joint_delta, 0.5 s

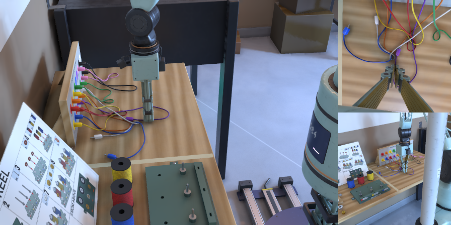R joints 18 45 122 0 12 -17, 636 -201 24, 0 0 -100, -2 -100 0, 2. Torso joints 160. Base. Camera 649 901 766, -6 -83 -56, -100 9 -2

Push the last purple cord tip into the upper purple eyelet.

R520489535502476478498 B500500500
